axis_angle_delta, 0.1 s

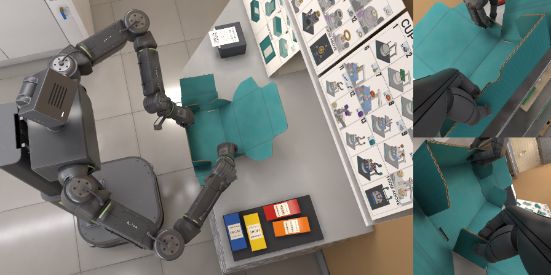R 570 -112 68, 39 5 -92, -4 100 4, 0, tips 13 33 104, 16 44 105, 4 44 105, -11 43 102, -23 42 92. L 436 50 48, 0 -1 -100, -96 27 0, 0, tips 13 -33 104, 18 -44 106, 4 -42 105, -10 -38 102, -23 -39 92. Base. Camera 395 -561 1534, 7 34 -94, 97 -23 -1

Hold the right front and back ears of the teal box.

right position: 0.0 0.0 0.0; gripper: 0.0; thumb: 0.5 3.5 -2.1; index: 0.0 -1.7 -1.0; middle: 0.0 -1.0 -0.6; ring: 0.1 -0.6 -0.3; little: 0.0 -0.1 0.0
left position: 0.0 0.0 0.0; rotation: 0.42 0.81 -0.40 0.1; thumb: 0.0 -3.2 -2.0; index: -0.3 2.7 -1.5; middle: 0.0 0.3 -0.1; ring: 0.1 0.6 -0.3; little: 0.0 0.0 0.0
base: 0.0 0.0 0.0
